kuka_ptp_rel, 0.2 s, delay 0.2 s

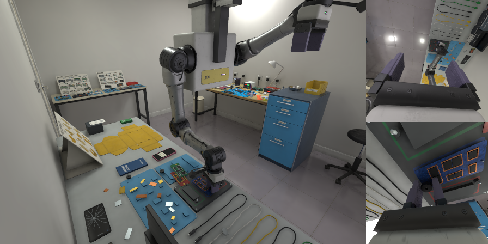R joints -11 -8 7 107 -7 -95 94, 324 -232 839, 0 0 -100, -97 23 0, 26. L joints 117 6 -92 76 116 -97 71, 508 -52 1435, 0 0 -100, 0 -100 0, 94. Torso joints 527. Base. Camera 752 -704 1449, -74 54 -40, 59 80 -2

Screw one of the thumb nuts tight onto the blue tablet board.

R: PTP_REL {A1 -0.21, A2 6.13, A3 -5.57, A4 -0.07, A5 4.98, A6 -0.27, A7 -14.30}
R: GRIP(30.1)
